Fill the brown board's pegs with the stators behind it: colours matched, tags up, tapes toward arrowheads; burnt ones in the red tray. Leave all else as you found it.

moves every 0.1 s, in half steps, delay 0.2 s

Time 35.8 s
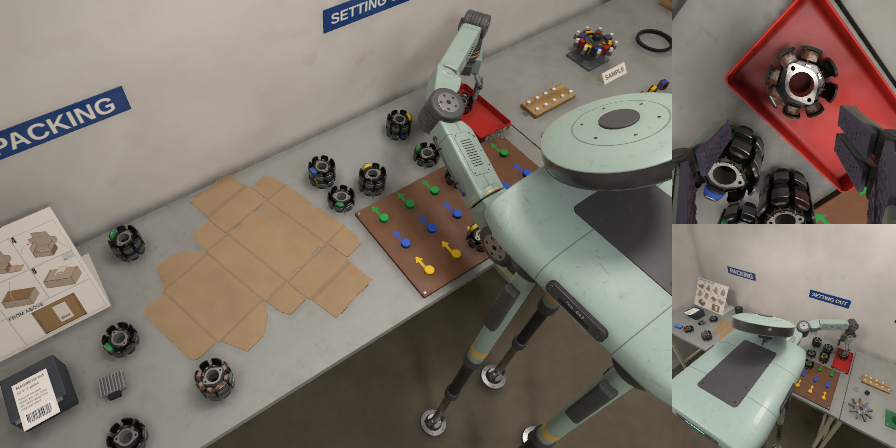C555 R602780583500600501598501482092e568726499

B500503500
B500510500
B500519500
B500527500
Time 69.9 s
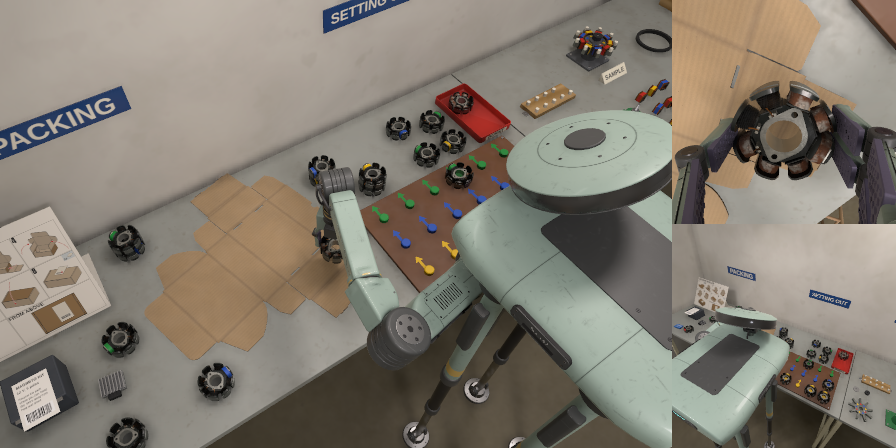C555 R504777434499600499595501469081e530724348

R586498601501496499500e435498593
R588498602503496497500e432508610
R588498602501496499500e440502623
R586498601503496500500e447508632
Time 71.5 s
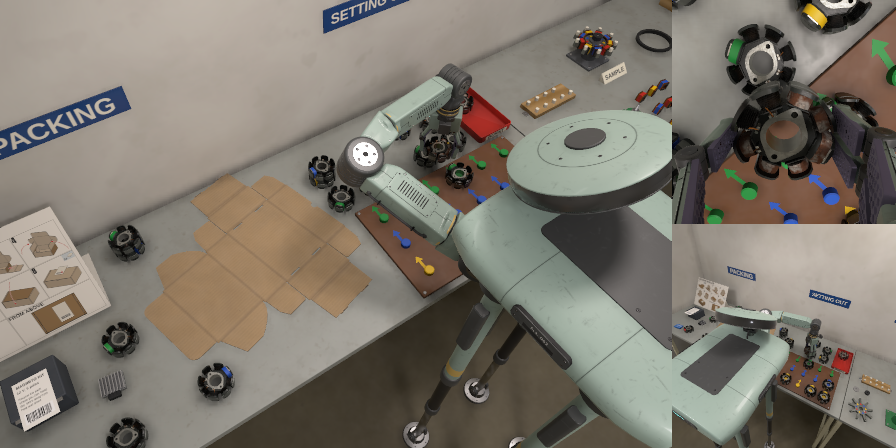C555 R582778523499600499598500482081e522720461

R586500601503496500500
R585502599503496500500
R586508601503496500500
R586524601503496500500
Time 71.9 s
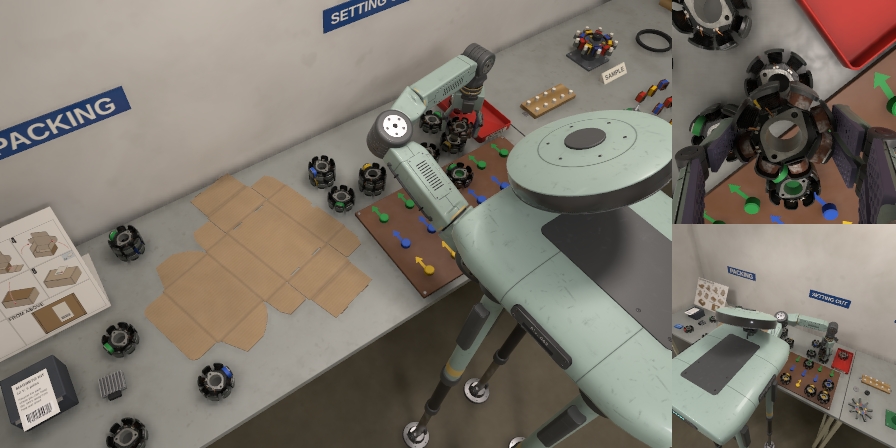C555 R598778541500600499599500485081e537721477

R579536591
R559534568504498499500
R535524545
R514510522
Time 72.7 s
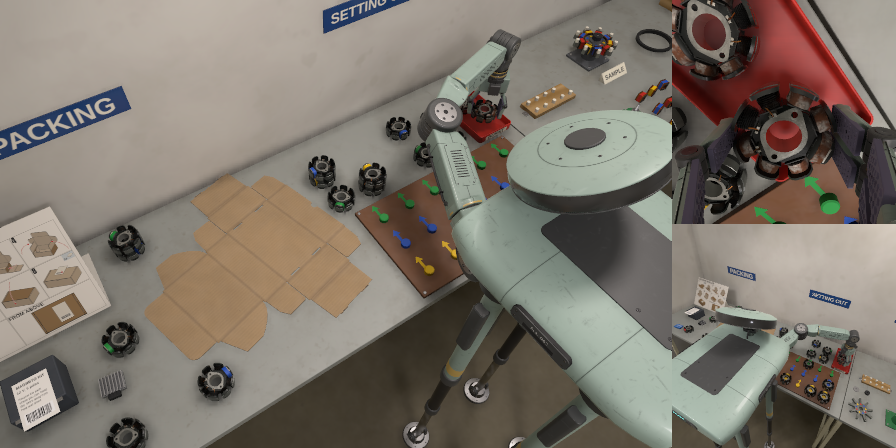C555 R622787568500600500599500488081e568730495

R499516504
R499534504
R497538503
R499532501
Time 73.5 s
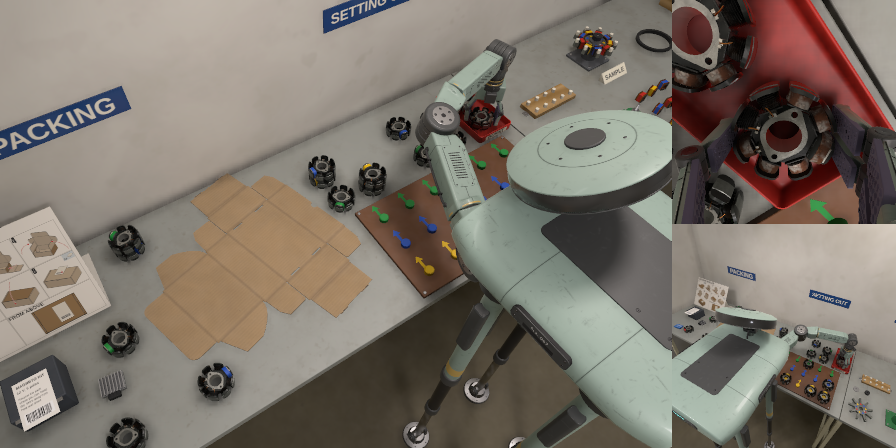C555 R621796569500600500599500488081e567735496

hold
R500500500500500500512
hold
hold
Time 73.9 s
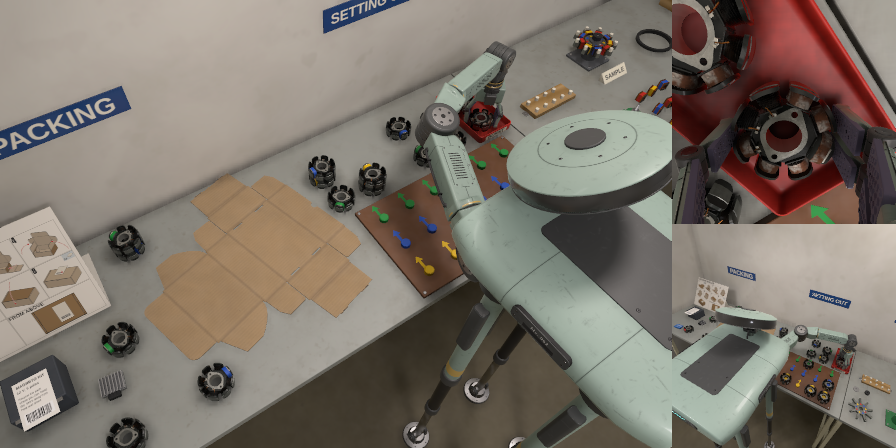C555 R621797569500600500599500488081e567735496

hold
R500492500
R500474500
R500460500
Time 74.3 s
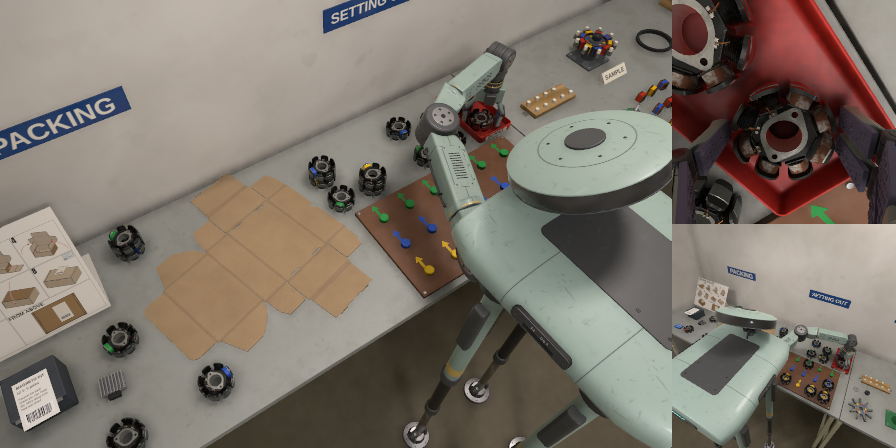C555 R621797569500600500599500488093e567735496

R499456499
R484466499500498500500
R460480501500496500500
R426492498500494500500
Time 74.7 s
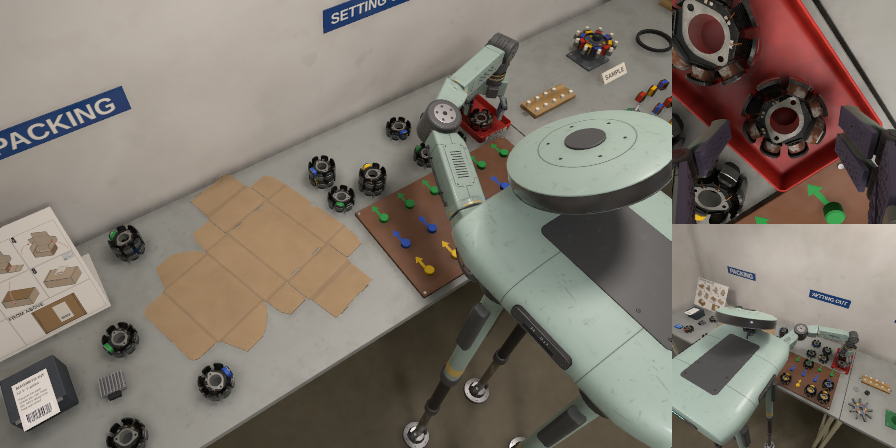C555 R621789569500600500599500488093e568732495

R391494497500492500500
R373498499499490499500
R368506498497490500500
R391514497499492501500
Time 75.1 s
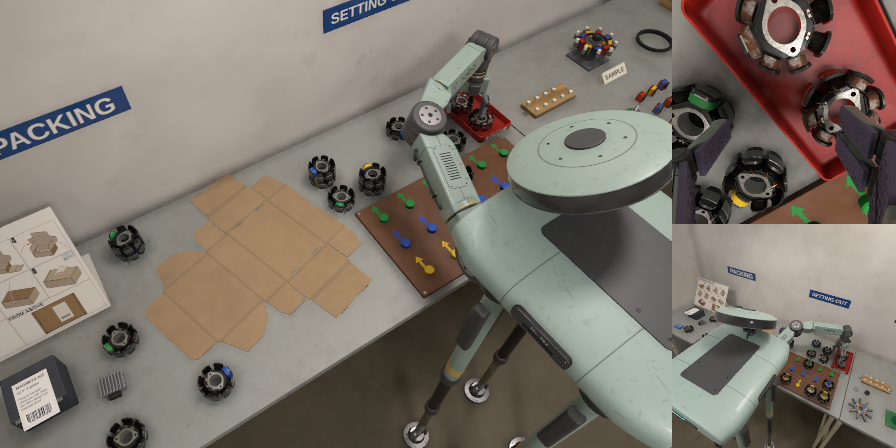C555 R599787568500600501600500494093e553730490

R425514500
R459512499500496500500
R486506500500498500500
hold
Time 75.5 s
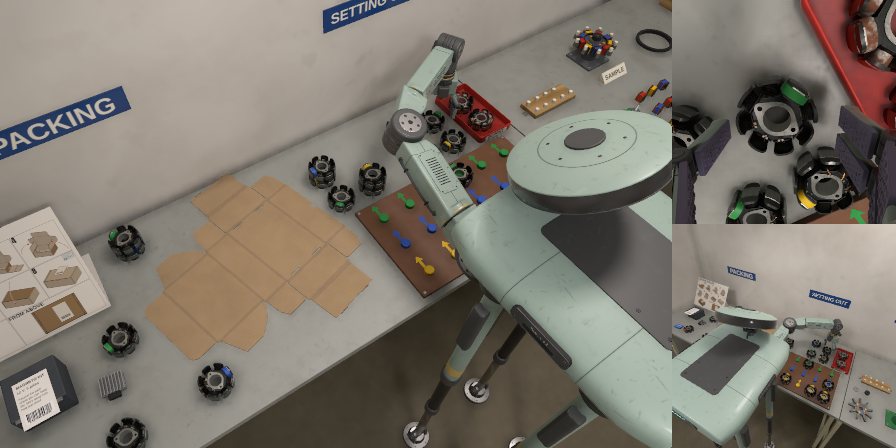C555 R582789568500600500600500499093e544731485

R500500500
hold
R500510500
R500528500
R500540500
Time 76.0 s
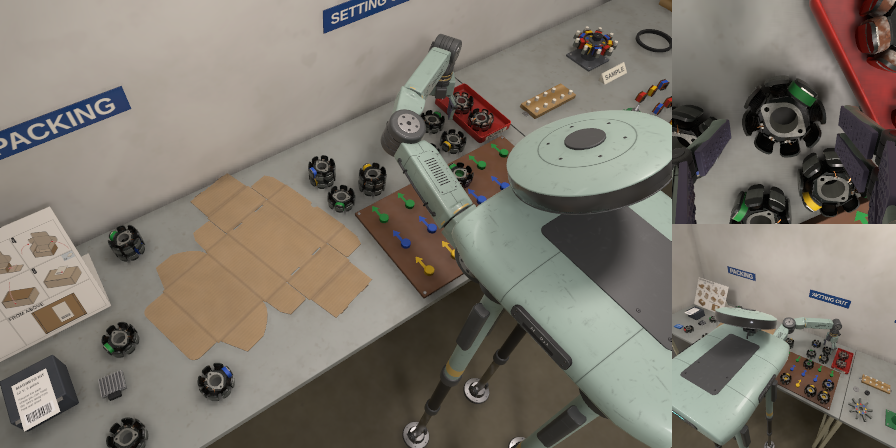C555 R581790568500600500600500499093e544731485

R499538501
R499526501
hold
hold
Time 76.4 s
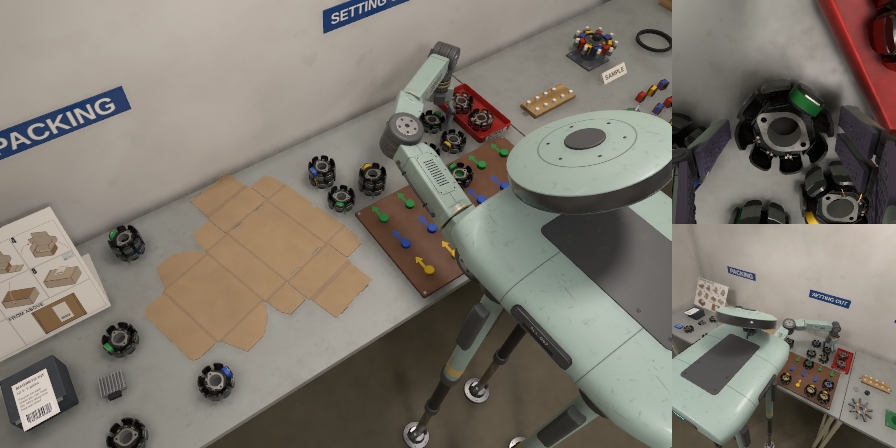C555 R581797568500600500600500499093e543734486

hold
hold
R500500500500500500479
hold
hold
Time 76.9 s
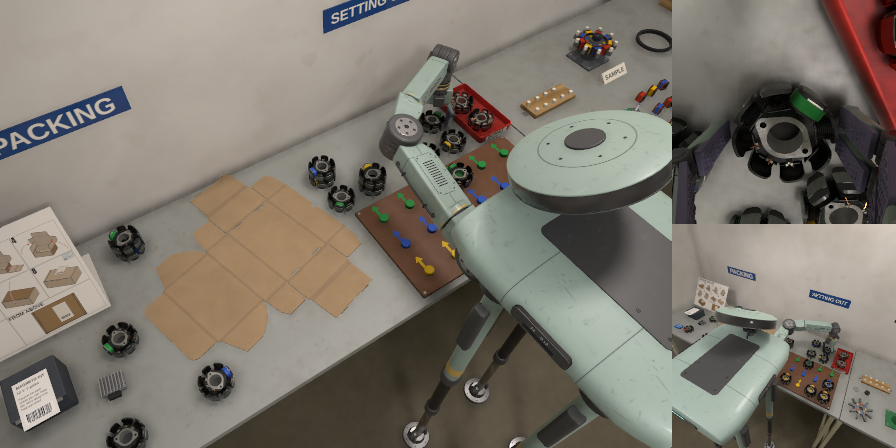C555 R581798568500600500600500499093e543735486

hold
R500500500
hold
hold
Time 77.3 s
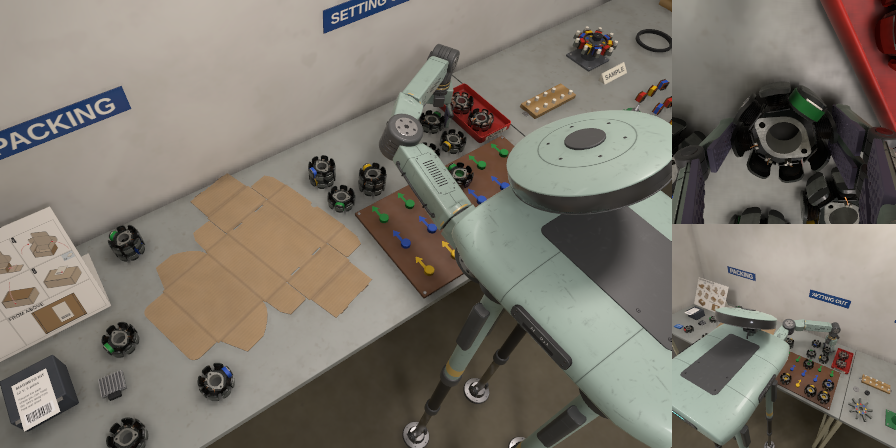C555 R581798568500600500600500499082e543735486

hold
R500498500
R500482500
R501460499
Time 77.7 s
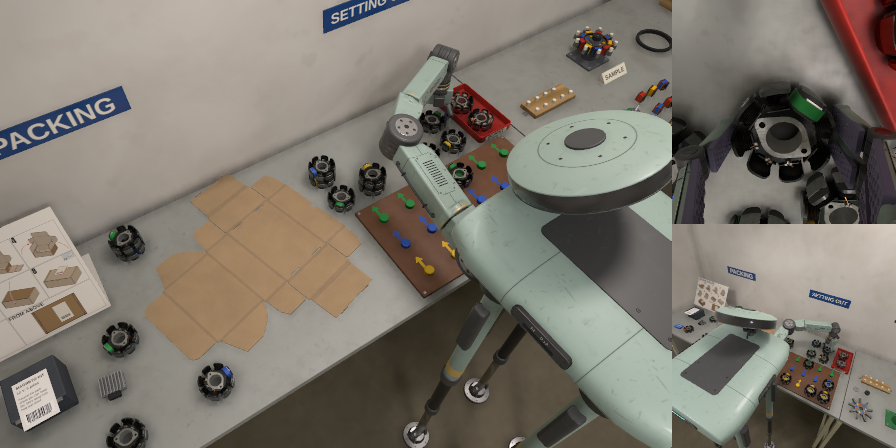C555 R581798568500600500600500499081e543735486

R511438494500494500500
R525430483500484500500
R553442462500466500500
R580462444500448500500
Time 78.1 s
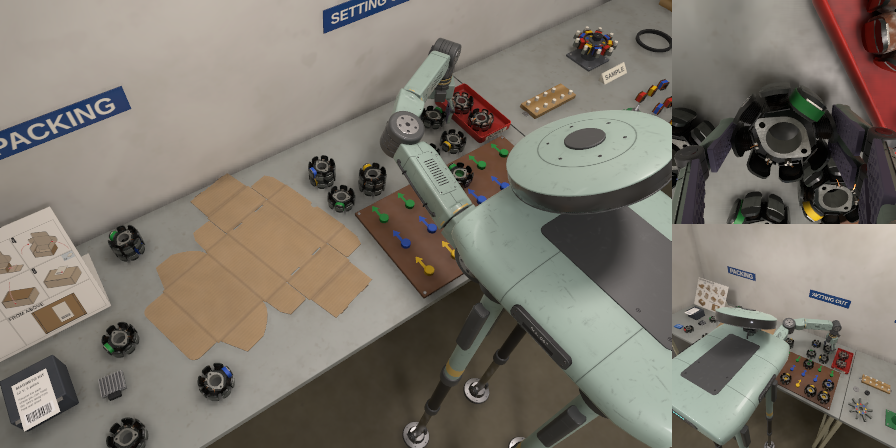C555 R582791567500600500600500501081e544732485

R599480432500436500500
R609488425499428499500e513476498
R609496422499426499500e516500510
R612502422499426499500
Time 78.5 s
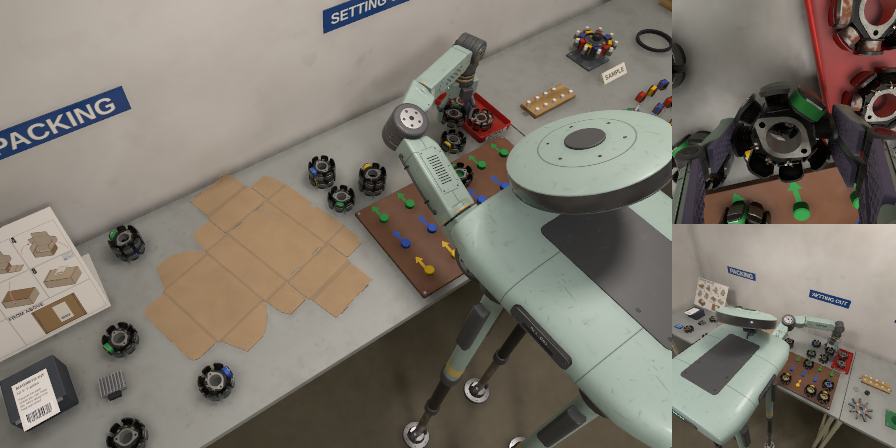C555 R601782554499600501591500542081e545722483

R609506425499428499500e531504519
R599508432499434499500e533508521
R576510448499450499500e530502515
R549508467500468500500e523496508
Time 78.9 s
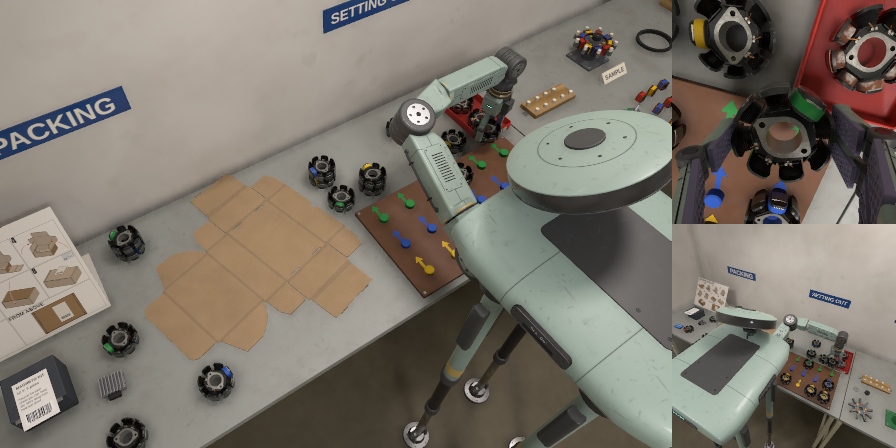C555 R624783538500600500556500583081e551723487

R521502484500484500500
hold
hold
hold
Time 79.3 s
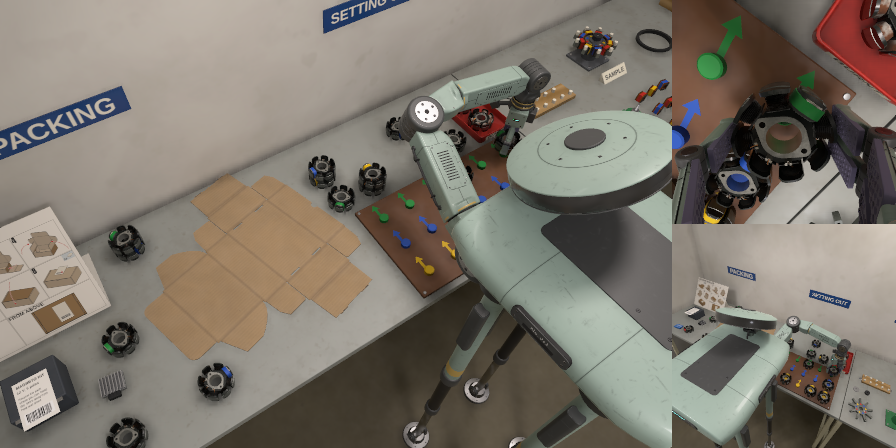C555 R633785532499600500538500593081e554722488

R500518503
R501536504
R501540501
R500532500
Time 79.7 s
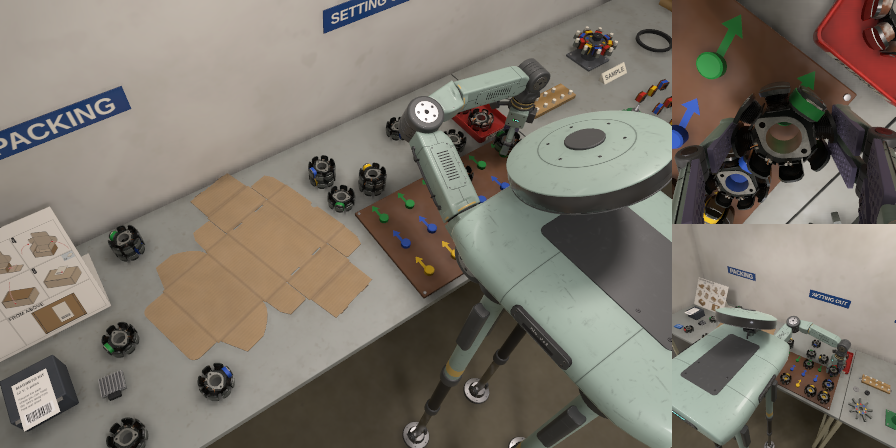C555 R633788532500600500538500593081e554724488

R499524499
R500518500
hold
hold
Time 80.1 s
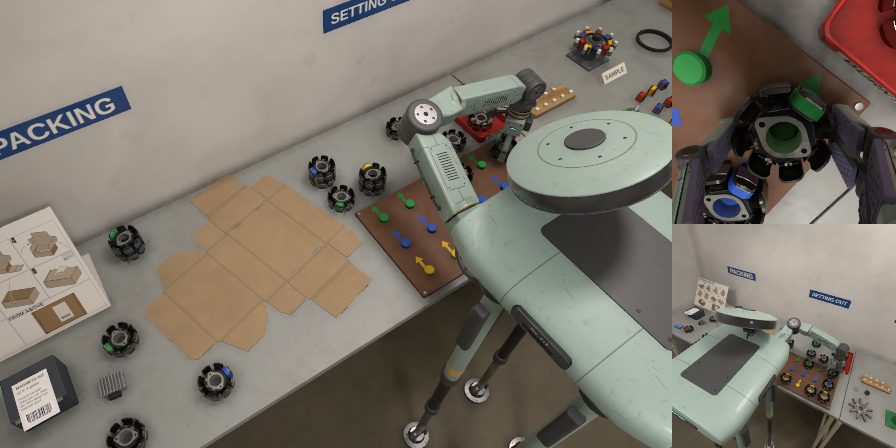C555 R633794532500600500538500592081e554726489

hold
R497502503500500500511
hold
hold
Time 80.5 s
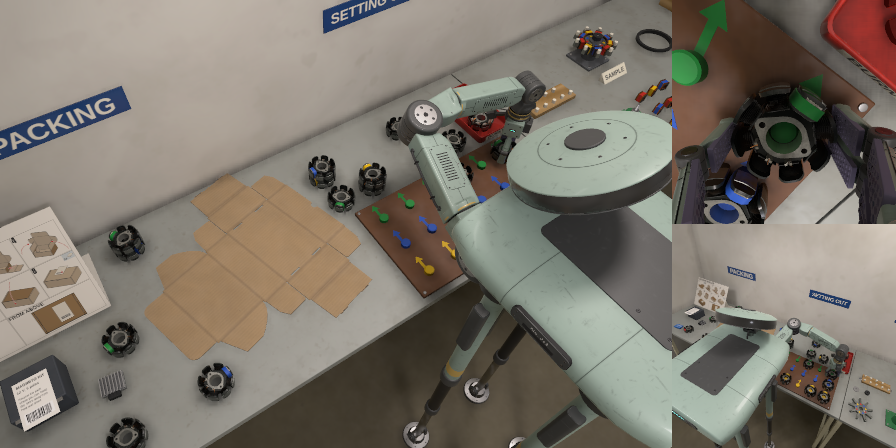C555 R633795532500600500538500592082e554727489

hold
R499488499
R497472500
R480458506
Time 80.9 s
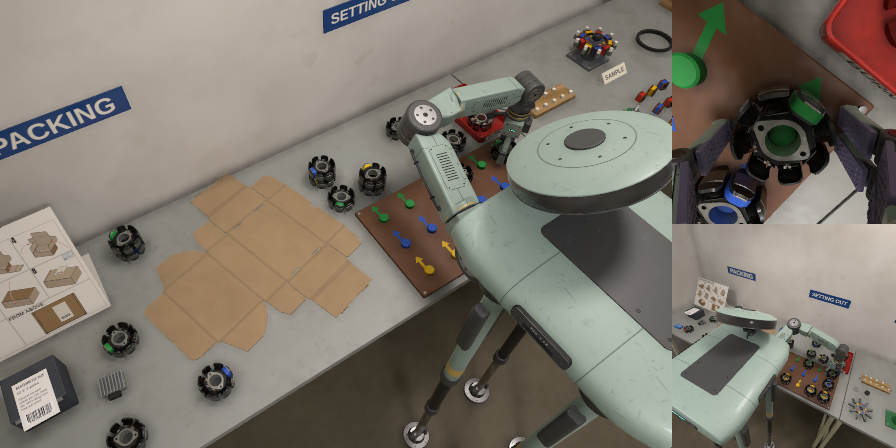C555 R633795532500600500538500592093e554727489

R455454515
R423460528
R394472537
R378486543500498500500
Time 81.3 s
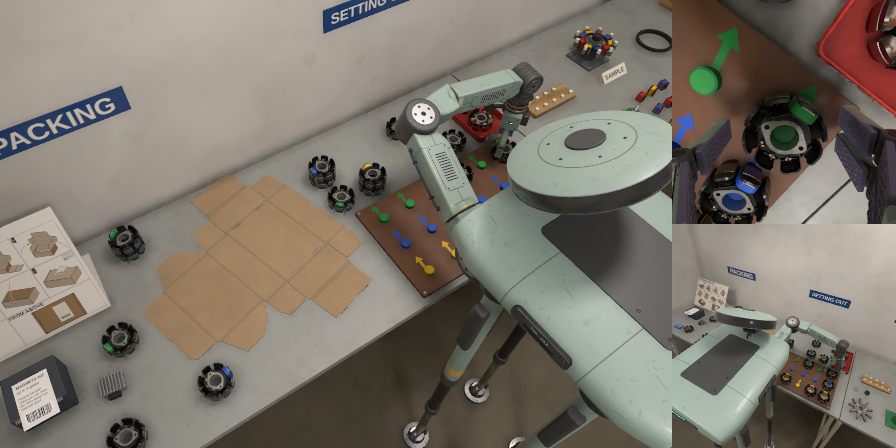C555 R628788534500600500538500592093e551723487

R375494543
R372496546
R373498544
R372502546
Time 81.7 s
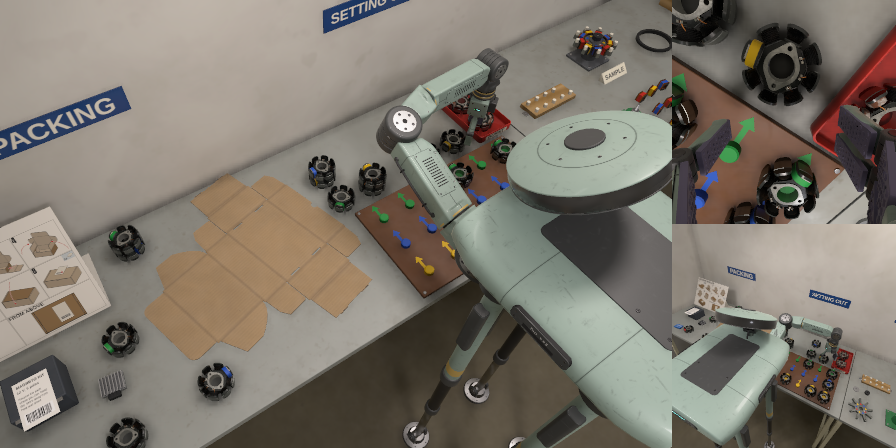C555 R600783544500600500538500593093e536724478

R373506544
R376514544
R379522541
R399526535
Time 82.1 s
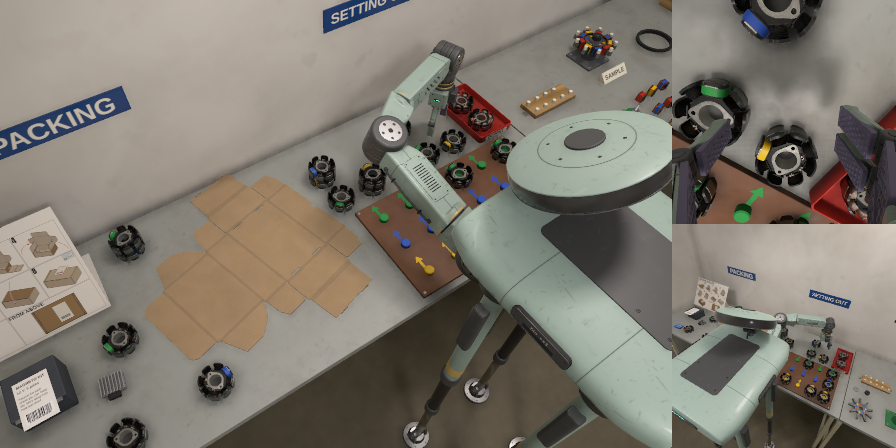C555 R576784552501600500538500593093e531726474

R430526524
R463518515
R489508506
hold
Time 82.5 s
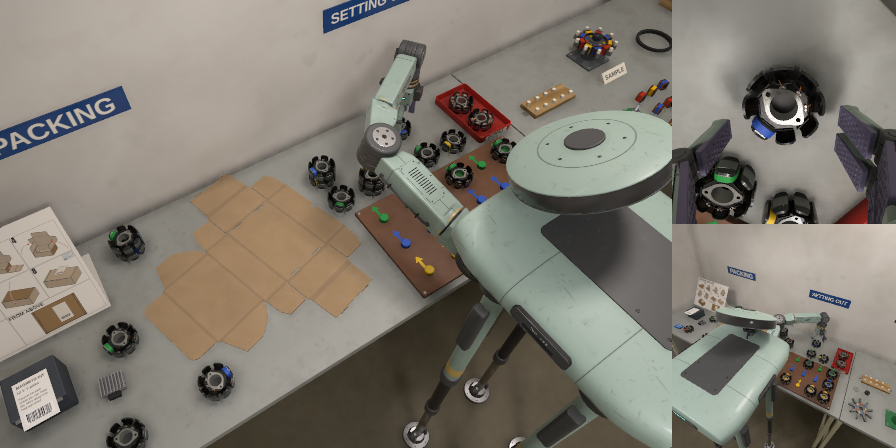C555 R553789560501600500538500593093e528731473

hold
R500500500500498500500
hold
hold
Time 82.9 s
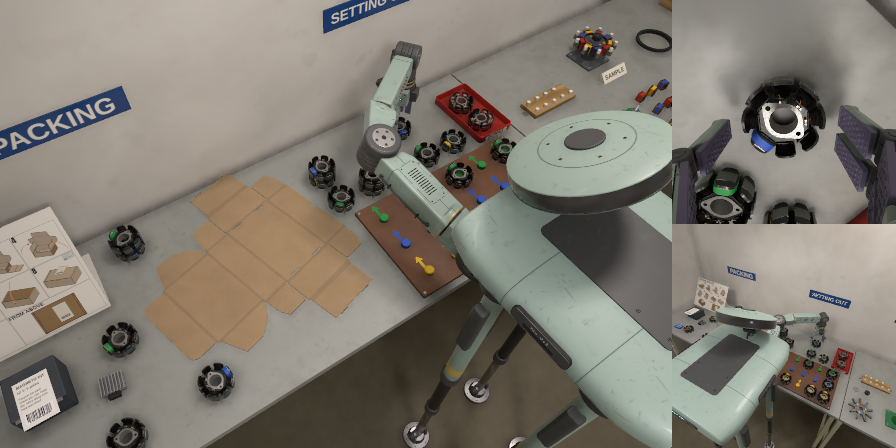C555 R553790560500600500538500593093e528731473

hold
hold
R503500500
hold
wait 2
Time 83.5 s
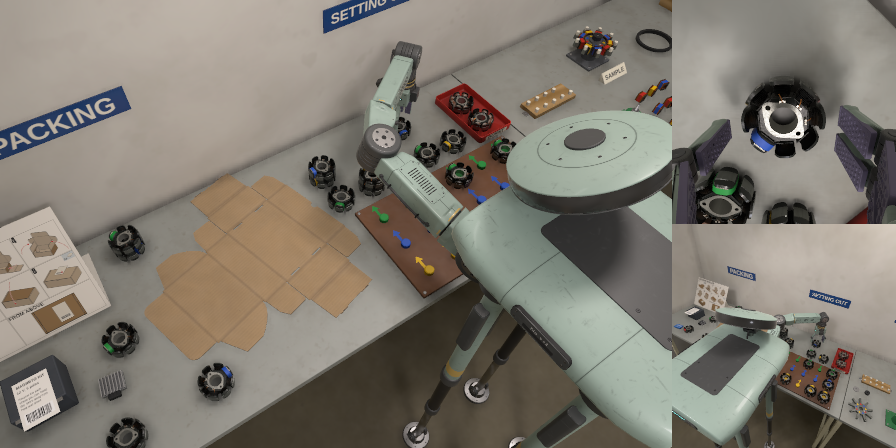C555 R553790560500600500537500593093e528732473

R501518501
R504536501
R504542501
R500534500
R500520500
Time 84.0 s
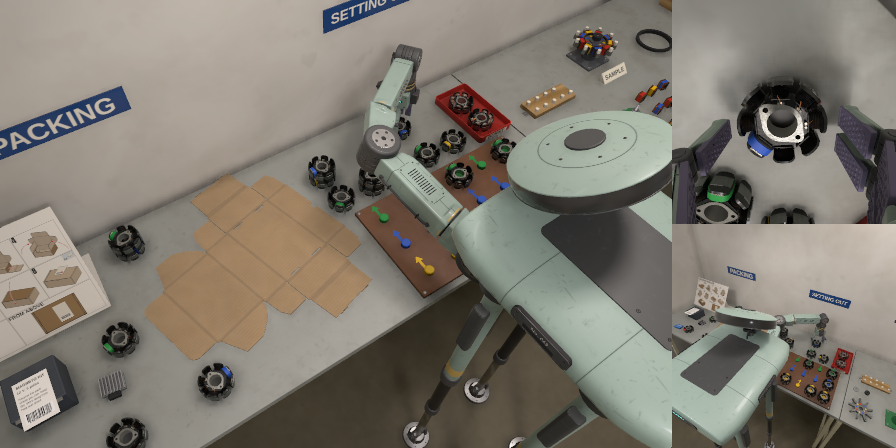C555 R553795560500600500537500593093e528734474

hold
hold
hold
R500500500500500500479
